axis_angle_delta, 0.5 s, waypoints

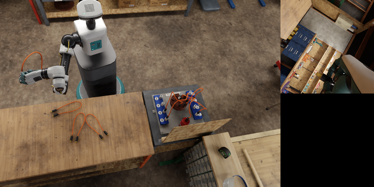R 276 -510 1281, -81 -56 -15, 57 -82 0, 2, tips 18 35 106, 18 60 108, 7 45 62, -10 43 55, -22 42 51. Base. Camera 1120 -258 2387, -37 27 -89, 43 90 10

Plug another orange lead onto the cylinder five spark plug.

position: -0.1 -0.1 0.0; gripper: 0.0; thumb: 0.3 2.7 -2.0; index: 0.8 -3.2 -2.8; middle: 0.0 -0.1 0.1; ring: 0.0 -0.1 0.0; little: 0.0 0.0 0.0
base: 0.3 0.8 0.4
